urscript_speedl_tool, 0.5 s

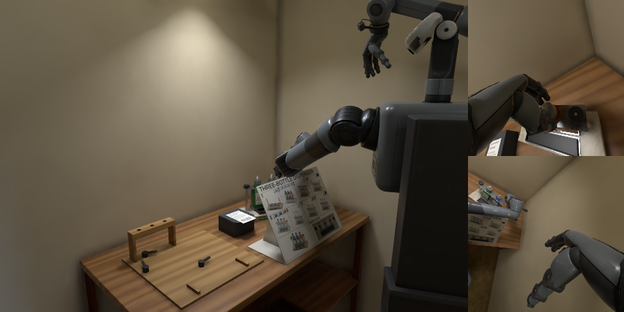R 540 -38 1251, 36 92 -18, -11 23 97, 96, tips 17 -13 122, 29 106 123, 6 107 125, -18 107 121. L 259 470 1582, -1 100 0, 81 1 -59, 40, tips 17 -19 124, 26 -75 124, 6 -75 124, -13 -40 66. Base. Camera 653, 0 23 97, 100 1 0

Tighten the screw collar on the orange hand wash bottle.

speedl(in_tool([0.000, 0.000, 0.000, 0.00, 0.00, 0.00]), a=5) # right
rq_move(0) # right
set_thumb([0.000, 0.000, 0.000]) # right
set_index([0.000, 0.000, 0.000]) # right
set_middle([0.000, 0.000, 0.000]) # right
set_ring([0.000, 0.000, 0.000]) # right
speedl(in_tool([-0.001, 0.004, -0.003, -0.01, 0.00, -0.97]), a=5) # left
rq_move(149) # left
set_thumb([0.000, 0.000, 0.000]) # left
set_index([0.000, 0.000, 0.000]) # left
set_middle([0.000, 0.000, 0.000]) # left
set_ring([0.000, 0.000, 0.000]) # left
set_base([0.000, 0.000, 0.000])
